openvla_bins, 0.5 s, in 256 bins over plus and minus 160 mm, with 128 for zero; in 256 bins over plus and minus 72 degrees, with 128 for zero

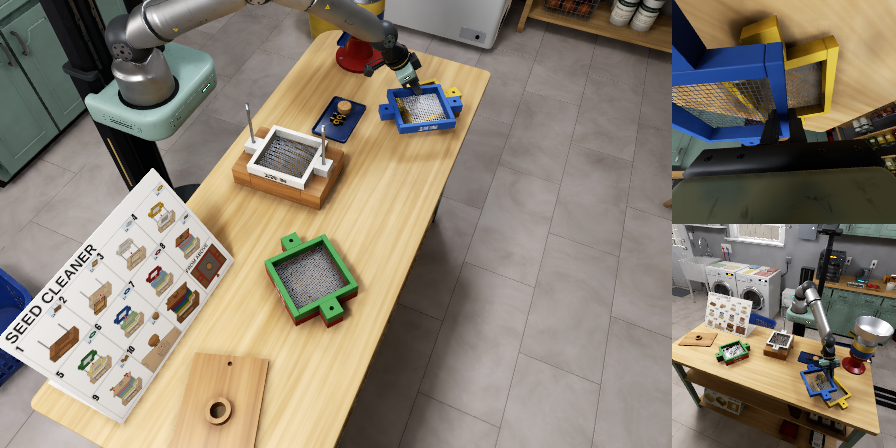R 238 -396 1470, 52 41 75, -17 -81 57, 12. Base. Camera 1052, 1 -57 -82

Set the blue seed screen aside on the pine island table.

114 205 92 128 144 150 1 128 128 128
